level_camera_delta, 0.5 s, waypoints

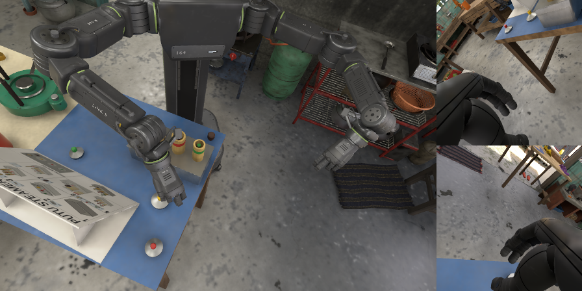R -32 655 244, 0 100 1, 57 1 -82, 27, tips 12 20 105, 20 59 105, 5 59 105, -8 34 55, -18 32 49. L 425 653 367, 1 100 0, 80 0 61, 32, tips 13 -17 105, 20 -62 105, 5 -62 105, -8 -34 56, -18 -33 50. Base. Camera 805, 12 84 52, 99 -14 0

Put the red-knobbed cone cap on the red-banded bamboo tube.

R452566381499545500507t500497500i500503500m500503500r500500500l500501501 L500500500500500500499t500500500i500500500m500500500r500500500l500500500
